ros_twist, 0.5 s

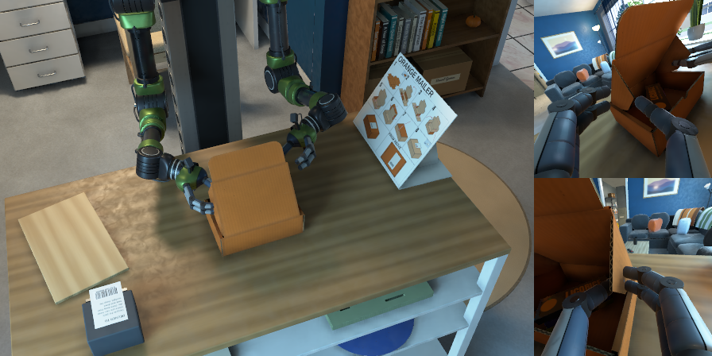R 648 -166 107, 95 28 -15, 28 -96 1, 0, tips 0 -7 143, 12 7 143, -12 8 145. L 598 80 139, 81 -58 -6, -56 -73 -40, 33, tips 0 25 145, 12 -25 146, -12 -25 146. Base. Camera 1705 -360 1241, -68 22 -70, 33 94 -2

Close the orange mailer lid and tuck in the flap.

right_twist: {linear: {x: 0.000, y: 0.000, z: 0.000}, angular: {x: 0.00, y: 0.00, z: 0.00}}
right_gripper: {position: 0.000}
right_thumb: {thumb_x: 0.000, thumb_y: 0.002, thumb_z: -0.003}
right_index: {index_x: 0.000, index_y: 0.002, index_z: 0.002}
right_middle: {middle_x: 0.000, middle_y: 0.000, middle_z: 0.000}
left_twist: {linear: {x: 0.031, y: -0.017, z: 0.112}, angular: {x: 1.09, y: -0.93, z: -0.75}}
left_gripper: {position: 0.028}
left_thumb: {thumb_x: 0.000, thumb_y: -0.008, thumb_z: -0.003}
left_index: {index_x: 0.000, index_y: 0.008, index_z: -0.002}
left_middle: {middle_x: 0.000, middle_y: 0.006, middle_z: -0.002}
cmd_vel: {linear: {x: 0.000, y: 0.000}, angular: {z: 0.000}}
